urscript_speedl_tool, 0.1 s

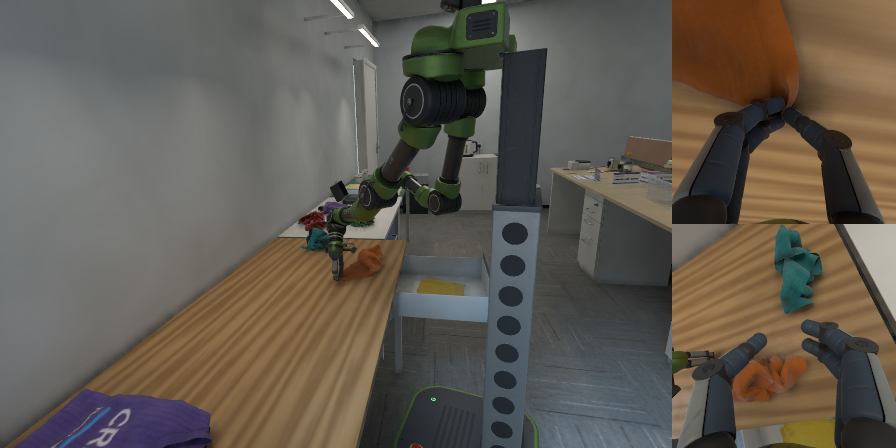R 109 423 1716, -64 76 10, 44 25 86, 38, tips 0 -28 146, 12 27 147, -12 27 147. L -33 613 1407, 0 100 0, -21 0 -98, 0, tips 0 7 146, 12 -8 147, -12 -6 147. Base. Camera 1411, -2 27 96, 100 6 0

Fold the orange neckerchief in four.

speedl(in_tool([0.000, 0.000, 0.000, 0.00, 0.00, 0.00]), a=5) # right
rq_move(178) # right
set_thumb([0.000, 0.000, 0.000]) # right
set_index([0.000, 0.000, 0.000]) # right
set_middle([0.000, 0.000, 0.000]) # right
speedl(in_tool([0.000, 0.000, 0.000, 0.00, 0.00, 0.00]), a=5) # left
rq_move(255) # left
set_thumb([0.000, -0.082, -0.051]) # left
set_index([0.000, 0.067, -0.036]) # left
set_middle([0.000, 0.061, -0.035]) # left
set_base([0.000, 0.000, 0.00])
